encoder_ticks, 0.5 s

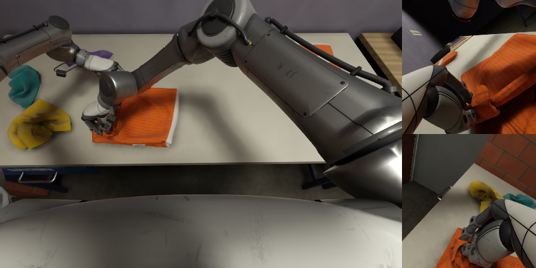R joints 97 -5 -115 66 -26 14 138, 424 359 879, -12 7 -99, 4 100 6, 0, tips 18 47 132, 28 58 135, 6 60 136, -12 53 131. L joints 57 61 -64 65 139 -74 -94, 641 344 880, -2 -28 -96, 6 96 -28, 1, tips 18 -47 131, 25 -64 136, 6 -65 136, -11 -58 132. Torso joints 750. Base. Head 0 62. Camera 121 4 1429, 46 0 -89, 0 -100 0
3156,1987,740,2796,1747,2211,3621,0,18,47,132,28,58,135,6,60,136,-12,53,131,2698,2737,1323,2787,3633,1207,981,1,18,-47,131,25,-64,136,6,-65,136,-11,-58,132,750,0,0,2048,2047,2754

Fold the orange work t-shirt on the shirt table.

3106,1944,740,2715,1758,2235,3585,0,21,75,118,22,42,127,6,48,130,-12,53,131,2673,2700,1348,2693,3633,1161,926,0,20,-71,120,21,-43,128,6,-52,131,-11,-57,131,750,0,0,2048,2047,2754
